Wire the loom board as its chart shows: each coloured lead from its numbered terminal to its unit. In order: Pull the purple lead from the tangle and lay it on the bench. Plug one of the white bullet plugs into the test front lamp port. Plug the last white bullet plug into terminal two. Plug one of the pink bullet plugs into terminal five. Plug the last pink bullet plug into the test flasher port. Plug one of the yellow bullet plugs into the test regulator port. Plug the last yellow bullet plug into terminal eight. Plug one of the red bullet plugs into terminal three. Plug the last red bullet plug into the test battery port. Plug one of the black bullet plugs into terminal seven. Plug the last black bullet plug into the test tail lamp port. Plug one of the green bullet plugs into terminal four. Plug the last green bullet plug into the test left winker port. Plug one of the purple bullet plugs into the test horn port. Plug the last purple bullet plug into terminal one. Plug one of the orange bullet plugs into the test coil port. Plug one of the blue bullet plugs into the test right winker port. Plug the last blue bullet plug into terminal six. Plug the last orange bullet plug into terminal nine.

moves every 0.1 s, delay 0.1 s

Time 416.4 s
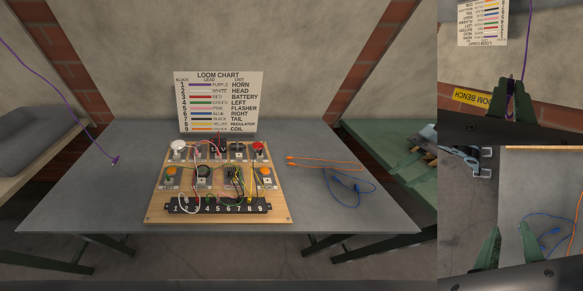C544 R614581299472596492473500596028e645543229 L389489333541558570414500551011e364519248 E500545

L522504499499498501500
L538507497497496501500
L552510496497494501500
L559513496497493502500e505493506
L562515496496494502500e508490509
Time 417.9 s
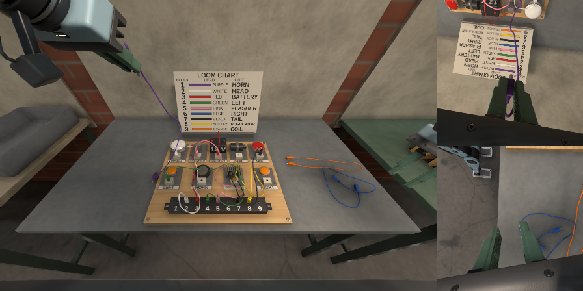C544 R614582299472596492473500596028e645543229 L459528328514572568402500520011e380511268 E500545

L524561498497495500500e517510522
L521561498497496500500e519514523
L519563498497496500500e519519524
L518563498498496500500e523523525
L518563498498496500500e524526525
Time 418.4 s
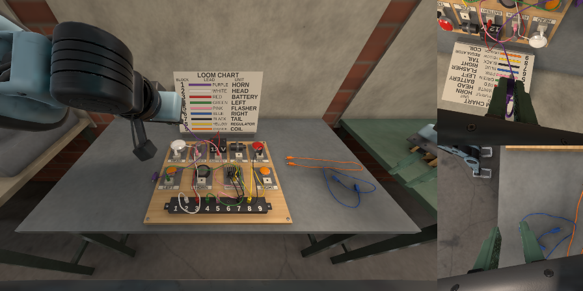C544 R614581299472596492473500596028e645543229 L472561327508575566401500512011e391517281 E500545

Re500499501 L518562498498496500500e526527524
L517562498497496500500e526529521
L515559498498496500500e523531518
L510552498498497500500e518531513
L506546498e513529509
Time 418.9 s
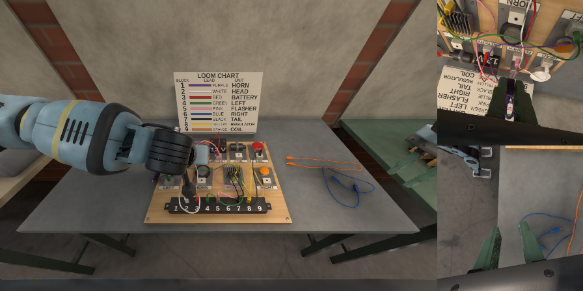C544 R614582299472596492473500596028e645543229 L481594326503577563400500504011e404533293 E500545

L504538500499499500500e510524506
L502537499e509523504
L501532499500499500500e507519503
L500524500500499500500
L500514500
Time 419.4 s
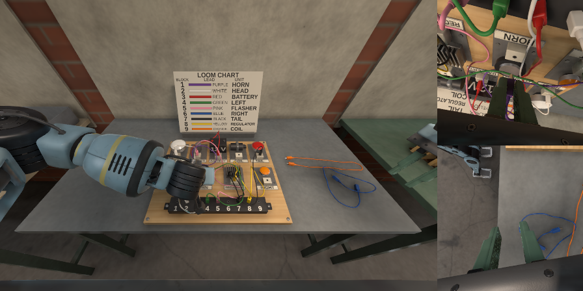C544 R614581299472596492473500596028e645543229 L483615325501579562400500501011e410546296 E500545

L500505500
hold
hold
L499504500501500500500
L499508499502500500500
